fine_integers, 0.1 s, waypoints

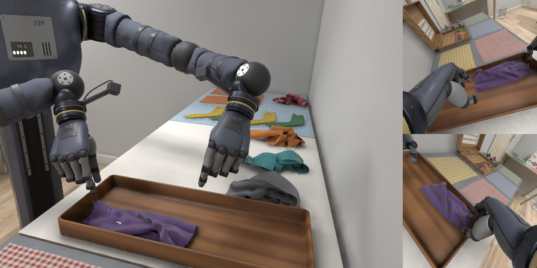R 498 -9 81, 16 20 -97, 83 -56 2, 17, tips 15 24 124, 15 69 125, 6 43 74, -10 41 66, -22 39 60. L 672 148 122, -25 -21 -94, -62 78 -1, 22, tips 15 -21 124, 15 -72 125, 6 -43 73, -10 -40 65, -21 -39 59. Base. Camera 1056 -220 401, -69 64 -34, 67 74 4
49831,-904,8127,-26616,-14119,-3592,1697,1480,2430,12430,1523,6903,12534,614,4350,7438,-969,4055,6565,-2161,3923,5964,67203,14752,12166,9329,-26649,1652,2195,1531,-2074,12403,1518,-7197,12519,635,-4342,7299,-985,-4035,6492,-2147,-3914,5868,0,0,0

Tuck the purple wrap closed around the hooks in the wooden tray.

48500,-1063,9614,-26973,-13732,-3479,1665,1496,2421,12428,1496,6964,12530,619,4321,7470,-969,4057,6580,-2142,3867,5884,67852,15897,12465,9246,-26813,1613,1859,1531,-2274,12403,1518,-7097,12519,635,-4342,7399,-985,-4035,6592,-2133,-3916,5972,-1,0,-10
